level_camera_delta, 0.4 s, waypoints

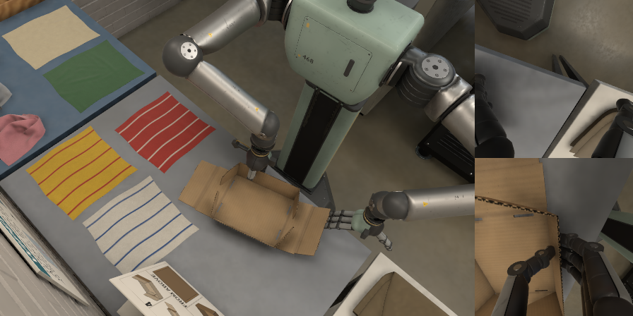R 154 1156 618, -1 100 -2, 43 2 90, 0, tips 0 -5 143, 23 9 145, 0 10 145, -23 10 145. L 481 1160 410, 3 100 -2, 90 -3 -44, 126, tips 0 103 125, 23 -101 129, 0 -104 128, -23 -102 129. Base. Camera 1202, 7 86 50, 100 -8 0

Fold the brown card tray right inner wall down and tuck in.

R499504499500500500500t500516491i500485492m500488495r500490496 L481479509501500502500t500500500i500499499m500497497r500500499 B500500500
